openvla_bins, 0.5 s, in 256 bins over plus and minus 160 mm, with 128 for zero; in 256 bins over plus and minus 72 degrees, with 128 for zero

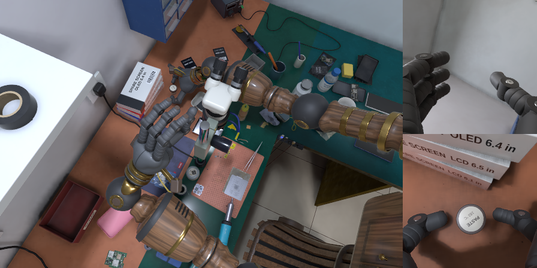R -117 -175 1069, -66 19 73, 4 -96 28, 52, tips 0 -36 132, 23 97 134, 0 34 133, -23 101 130. L -36 -39 522, 58 -74 -34, 43 -8 90, 50, tips 0 35 145, 23 -33 146, 0 -33 147, -23 -33 146. Camera 954, 4 -36 -93

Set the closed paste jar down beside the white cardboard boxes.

137 126 119 128 128 128 105 128 128 128 128 130 126 128 128 128 128 129 128 128 128 128 128 128 128 102 128 128 128 128 128 128 128 128 128 128 128 128
